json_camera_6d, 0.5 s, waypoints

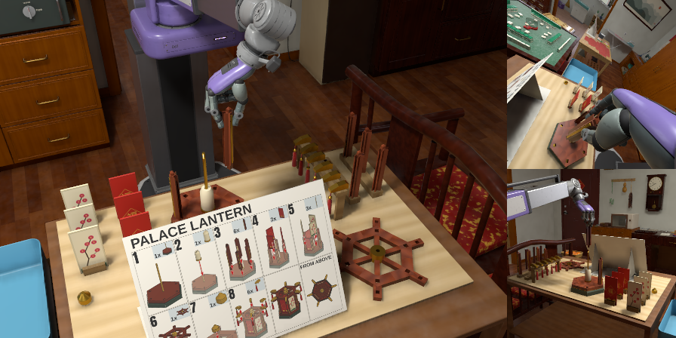R -51 -104 1139, 8 81 58, -99 12 -2, 9, tips 16 37 123, 22 66 122, 4 56 117, -8 31 78, -18 32 70. Base. Camera 1803, -1 -77 -64
{"arm": {"position": [-0.051, -0.104, 1.139], "rotation": [0.089, 0.573, -0.814, -0.993, 0.120, -0.025], "gripper": 0.009, "thumb": [0.016, 0.037, 0.123], "index": [0.022, 0.066, 0.122], "middle": [0.004, 0.056, 0.117], "ring": [-0.008, 0.031, 0.078], "little": [-0.018, 0.032, 0.070]}, "base": [0.000, 0.000, 0.000]}

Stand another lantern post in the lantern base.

{"arm": {"position": [-0.053, -0.003, 1.224], "rotation": [0.090, 0.573, -0.814, -0.992, 0.120, -0.025], "gripper": 0.000, "thumb": [0.016, 0.052, 0.118], "index": [0.021, 0.057, 0.120], "middle": [0.005, 0.052, 0.115], "ring": [-0.009, 0.031, 0.077], "little": [-0.017, 0.032, 0.071]}, "base": [0.000, 0.000, 0.000]}
